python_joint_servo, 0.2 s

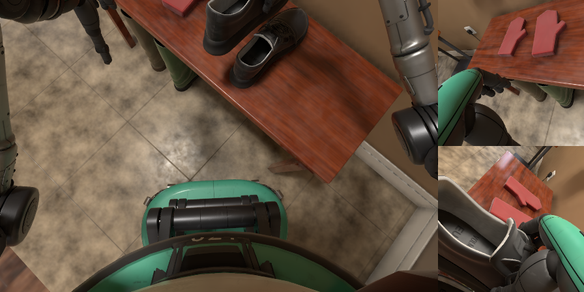R joints 58 29 -30 103 50 -77 -9, 619 -101 186, 1 2 -100, 70 71 2, 56, tips 15 4 125, 21 74 126, 4 78 125, -13 82 122, -28 104 103. L joints 34 27 -13 133 17 -97 28, 529 188 202, 0 0 -100, -100 0 0, 96, tips 15 12 123, 21 -106 124, 4 -106 125, -13 -107 122, -28 -104 102. Torso joints 53. Camera 236 -4 549, 16 -3 -99, -5 -100 2
right.servo_j([1.014, 0.510, -0.518, 1.790, 0.876, -1.351, -0.153])
right.gripper.move(0.056)
right.move_thumb(0.015, 0.004, 0.125)
right.move_index(0.021, 0.074, 0.126)
right.move_middle(0.004, 0.078, 0.125)
right.move_ring(-0.013, 0.082, 0.122)
right.move_little(-0.028, 0.104, 0.103)
left.servo_j([0.591, 0.480, -0.234, 2.317, 0.296, -1.700, 0.490])
left.gripper.move(0.096)
left.move_thumb(0.015, 0.012, 0.123)
left.move_index(0.021, -0.106, 0.124)
left.move_middle(0.004, -0.106, 0.125)
left.move_ring(-0.013, -0.107, 0.122)
left.move_little(-0.028, -0.104, 0.102)
torso.move(0.053)

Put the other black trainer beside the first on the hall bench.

right.servo_j([0.908, 0.664, -0.422, 1.935, 0.979, -1.367, -0.159])
right.gripper.move(0.041)
right.move_thumb(0.015, 0.019, 0.125)
right.move_index(0.021, 0.064, 0.124)
right.move_middle(0.005, 0.072, 0.124)
right.move_ring(-0.012, 0.079, 0.122)
left.servo_j([0.592, 0.480, -0.235, 2.318, 0.295, -1.702, 0.490])
